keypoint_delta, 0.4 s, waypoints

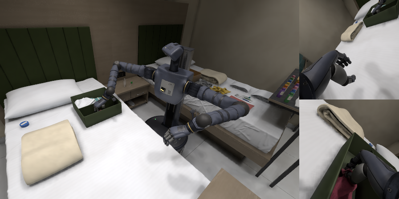R -377 811 935, -10 99 -8, -76 -13 -64, 2, tips 11 30 123, 21 45 124, 4 48 126, -12 47 121, -28 49 109. L 168 636 532, -17 98 -1, 98 17 3, 40, tips 15 -19 124, 21 -75 125, 4 -74 125, -12 -75 121, -27 -77 109. Base. Camera 1437, 4 56 83, 100 -7 0

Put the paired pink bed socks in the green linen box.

R497513500496500495502500501t508536483i498481489m501488493r500501500l500501500 L500500500495499500504501500t500500500i500499500m500499500r500500500l500500500 B500500500
